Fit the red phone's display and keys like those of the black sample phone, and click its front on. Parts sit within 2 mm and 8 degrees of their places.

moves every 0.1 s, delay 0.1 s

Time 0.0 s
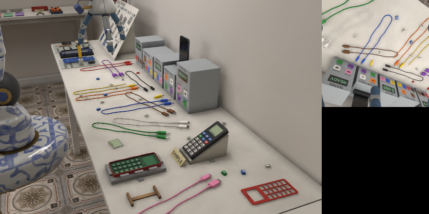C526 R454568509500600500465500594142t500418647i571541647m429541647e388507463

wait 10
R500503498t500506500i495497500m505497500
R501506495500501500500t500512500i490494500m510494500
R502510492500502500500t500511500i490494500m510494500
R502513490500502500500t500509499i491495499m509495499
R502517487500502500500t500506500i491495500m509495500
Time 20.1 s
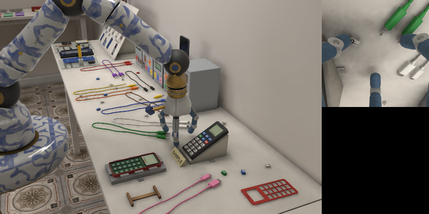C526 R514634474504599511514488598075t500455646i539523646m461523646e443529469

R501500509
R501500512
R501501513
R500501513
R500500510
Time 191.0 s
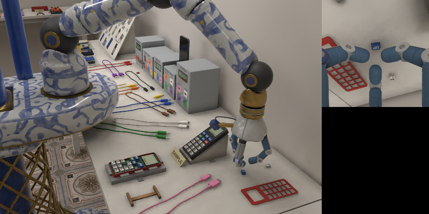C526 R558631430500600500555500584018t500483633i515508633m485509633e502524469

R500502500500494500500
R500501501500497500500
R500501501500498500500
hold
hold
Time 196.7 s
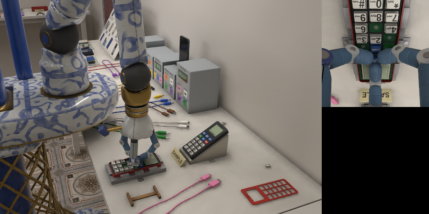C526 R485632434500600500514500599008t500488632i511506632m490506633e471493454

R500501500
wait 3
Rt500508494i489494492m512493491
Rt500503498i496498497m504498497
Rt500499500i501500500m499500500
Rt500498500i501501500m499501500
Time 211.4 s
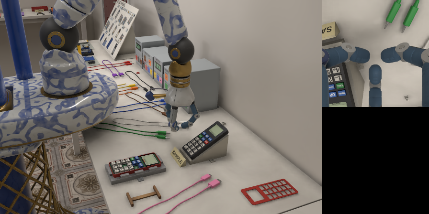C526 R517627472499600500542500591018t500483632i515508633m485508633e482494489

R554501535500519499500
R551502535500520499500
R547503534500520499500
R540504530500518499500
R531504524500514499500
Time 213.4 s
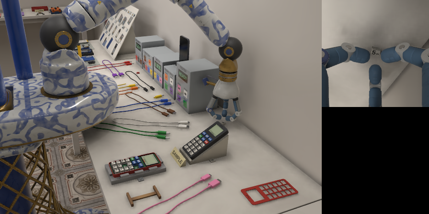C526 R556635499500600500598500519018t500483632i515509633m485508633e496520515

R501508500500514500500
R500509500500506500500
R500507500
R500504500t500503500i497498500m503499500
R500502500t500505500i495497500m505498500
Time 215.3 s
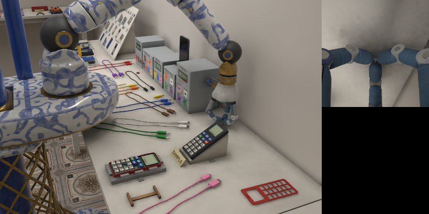C526 R555636498500600500600500501008t500488633i510506633m489506633e496522516

R473467477t500509493i489493491m512493491e481466493
R468464472500502500500i488493491m512493490e478464491
R465467470500505501500t500510493i488493490m513492490
R464473468500510501500t500511492i487492489m514492489
R461480466500516501500i486492489m514492488
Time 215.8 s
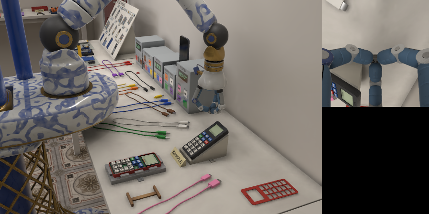C526 R542621487501600500600499498008t500488632i510506633m489506633e486504512

R457484463500521501500
R453489460499527501500
R451493457499532501500
R450497456500536501500e490489487
R449501457500538501500e495493486
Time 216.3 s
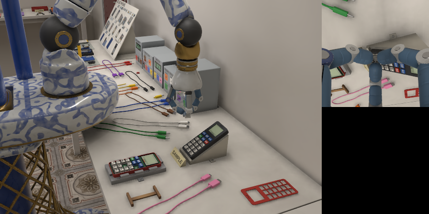C526 R517614465501600500588499453008t500488633i510506633m489506633e476492503

R450505457499539501500i487492490m514492489e500497483
R450509457499539501500e506500479
R452514459499539500500e512505476
R455518462499539500500
R460521467499536501500
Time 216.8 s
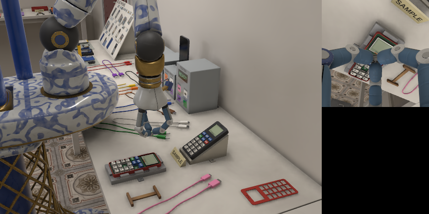C526 R492618444501600500537500407008t500488633i510506633m489506633e477491493

R465522471500533501500
R473520479500525501500
R481517485499518500500
R488513491499511500500
R493509494500507500500t500510492i488493490m513492489
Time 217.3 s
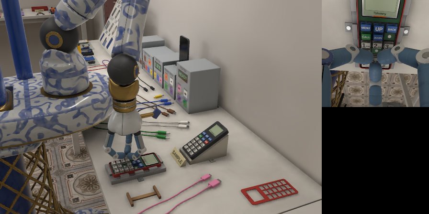C526 R478629432500600500490500401008t500488633i510506633m489506633e485498477

R497506497
R499504499
R500503500
hold
hold
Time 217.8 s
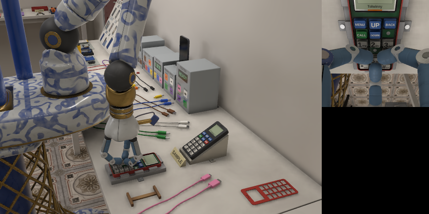C526 R476631430500600500486500401008t500488632i510506633m489506633e487500473

hold
R502502501
R503505502
R502505501
R501503500
hold
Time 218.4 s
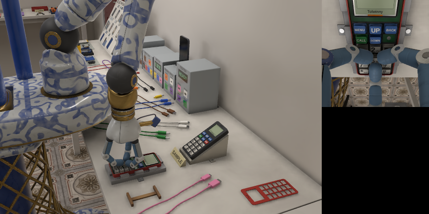C526 R477633431500600500486500401008t500488632i510506633m489506633e488501472

R500501500
hold
hold
hold
Rt500508495i491494494m510494493
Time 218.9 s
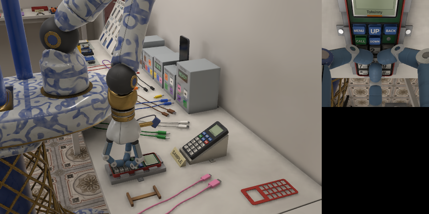C526 R477633431500600500486500401008t500488632i510506633m489506633e488502472

Rt500502498i497498498m503498498
Rt500499500i501500500m499500500
Rt500498500i501501500m499501500
Rt500497500i502502500m498502500
Rt500496500i504503500m496502500
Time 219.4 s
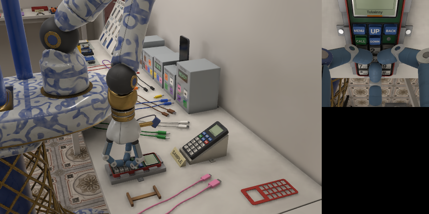C526 R477633431500600500486500401010t500486632i511506633m489506633e488502472

Ri504502500
hold
Rm499501500
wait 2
R502495504t500497500i503502500m497502500
R504490510501498501500m498501500
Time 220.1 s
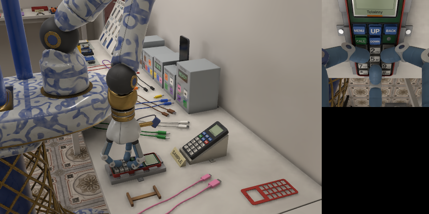C526 R477633431500600500486500401018t500483632i514508633m485509633e488502472

R509490521502493501500t500492500i507504500m493504500e497493523
R514494532502489501500t500488500i510506500m489506500
R520496545502486500500t500486504i514508505m486508505
R523496553503484500500t500486510i516509512m484509512
R524496558503482500500t500484513i514508512m486508512
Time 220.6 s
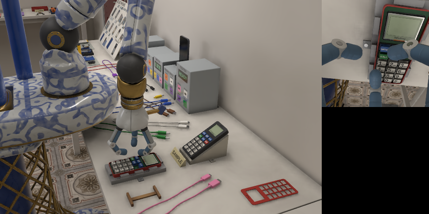C526 R483630444499600503500503400042t500470633i525514634m475515634e485497484

R522497559503481500500i510506509m490505509
R517497560503481500500
R513496561503481499500
R508496563503481499500
R503497562504481499500e479494528
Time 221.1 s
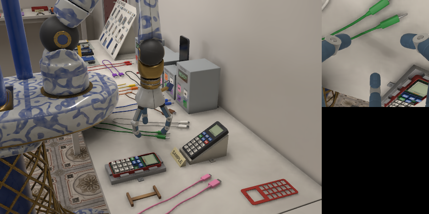C526 R493628476497600506533507406076t500455647i540523647m460523647e477493503

R499498562504481499500e479495526
R497498563504481499500
R494497563503482499500
R491497562504482499500
R489498562504481499500
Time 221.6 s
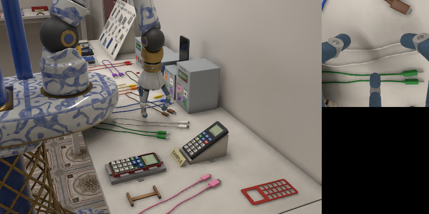C526 R491627509496599510563510423076t500455646i540523647m460523647e465490517

R488498561504481498500
R487498562504482498500
R485497562504482499500
R485498562504482499500
R486498562504482498500e482506520
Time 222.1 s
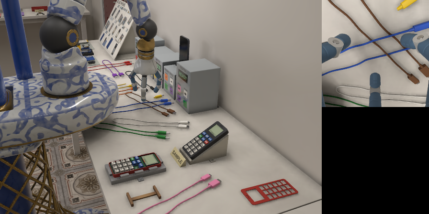C526 R484626541494599513585512449076t500455646i540523647m460523647e454490527

R486498562504482498500e482508521
R486498562504482498500e484509520
R486498561505482498500e486511519
R487497562505482498500e487513519
R487497562504482497500
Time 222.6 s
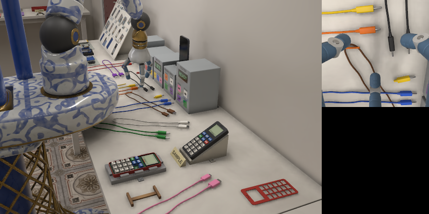C526 R476625573493598517597511480076t500455646i540523647m460523647e445495538

R486498563503482497500
R486498562503482497500
R487498562503482497500
R488498560503483496500
R488498559502484496500
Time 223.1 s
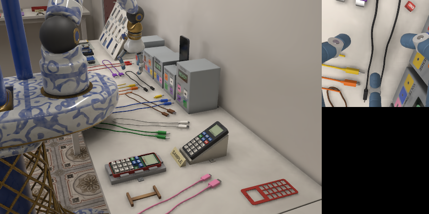C526 R469623606492598519599506513076t500455646i540523647m460523647e438505550

R490499551502486497500
R493501539502489498500
R496504525502492499500
R497506515501495499500
R499506507
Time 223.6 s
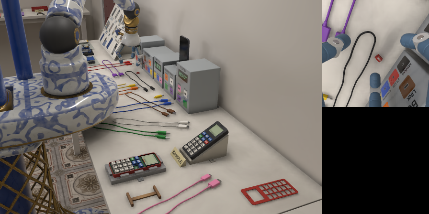C526 R464623629492598519593501536076t500455646i540523647m460523647e436517559

R500505503
R501504501501500500500
hold
hold
R500500499
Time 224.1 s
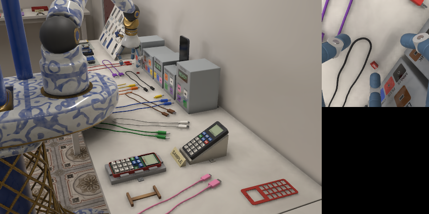C526 R463626631492598519593500538076t500455646i540523647m460523647e436520560

hold
hold
R502508496
R504516493
R504516494e502507503
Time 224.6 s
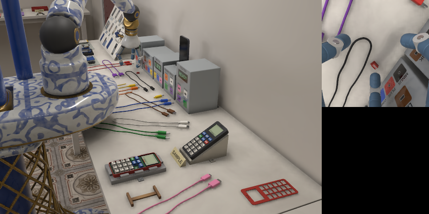C526 R464627631492598519593500538076t500455646i540523647m460523647e436520560

R502511497e500506503
R501507499
R501504500
hold
hold
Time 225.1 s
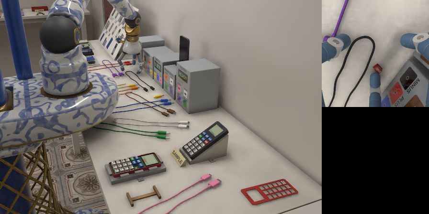C526 R465633629492598519593500538076t500455646i540523647m460523647e437523561

R498499501
R497500503
R494500506
R492500508
R489500511
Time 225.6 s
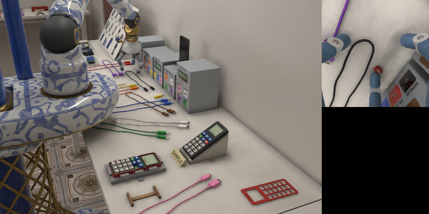C526 R464633631492598519593500538076t500455646i540523647m460523647e437524562

R488500514
R487500515
R486499515
R485500515
R487500515
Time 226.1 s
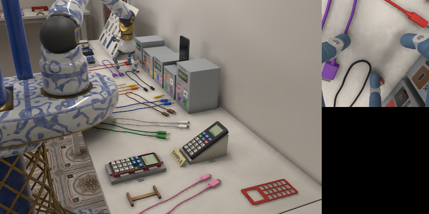C526 R457633638492598519593500538076t500455646i540523647m460523647e433528564

R488500512
R490499510
R493500507
R497500505
R499496502
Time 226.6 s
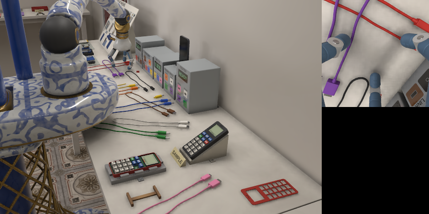C526 R451633644492598519593500538076t500455646i540523647m460523647e430533566

R500493501
R500494500
hold
hold
hold
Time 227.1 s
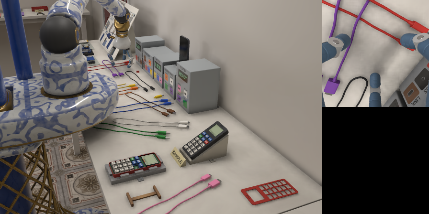C526 R451631644492598519593500538076t500455646i540523647m460523647e430532565

R500493500499498499500t500505496i495497496m505497495
R500486500498495498500t500509492i490494490m510495489
R500478500498489497500t500513488i489494487m511494487
R501472499499482496500t500512490i490494490m510495490
R503464499499473495500t500509494i491495494m509495495
R503459498499467494500i491495498m509495498
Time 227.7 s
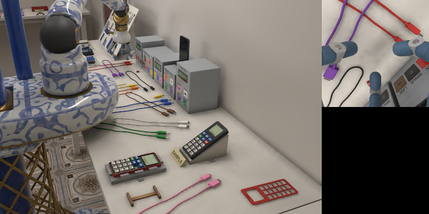C526 R452623644494598516586497552049t500468635i528516635m472516634e430528564

R504459498499464494500i491495499m510494499
R503462498498462494500t500502499i496497500m504497500e504489495
R504469498498462495500t500505499i496497500m504498500e504494497
R503476498498462495500t500507500i496498500m503498500
R504482497498461495500t500505500
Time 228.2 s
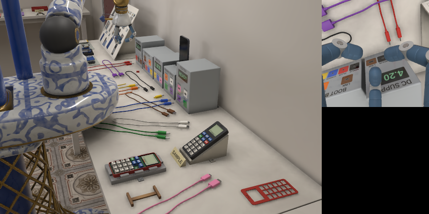C526 R453604643495599511537491593029t500474632i518510633m482510633e432521561

R504487497498461496500t500504500
R504492497498462496500t500504500
R505496497498462496500t500501499i497498498m503499498
R504500498498461497500t500505496i491495494m509495494
R504505497498462498500t500501499i499499499m501499499
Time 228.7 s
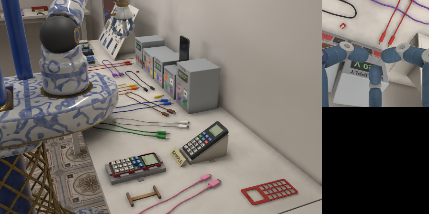C526 R456597641498600506468493594019t500481632i514509632m485508632e436520560

R505510497498465498500t500505498i495497497m505497497
R505516496498468498500t500499503i505503504m495503504
R505523497498474498500t500499502i504502503
R504530497498481498500
R503539497498489499500
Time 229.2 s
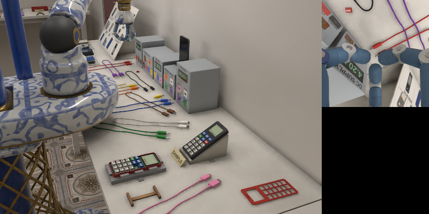C526 R458604640499600502420498559014t500484632i512507632m487507632e440524562

R503544497499495500500
R504545497500498500500
R503541497
R502530498
R501519499e498510503
